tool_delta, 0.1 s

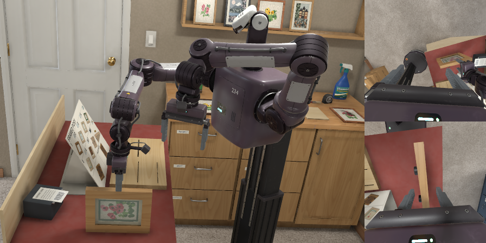R -151 803 1215, 0 100 0, 6 0 -100, 56. L 53 550 1081, 0 100 0, -96 0 29, 110. Base. Camera 1020, 4 41 91, 100 -9 0

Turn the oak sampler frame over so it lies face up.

R499500500 L500500500
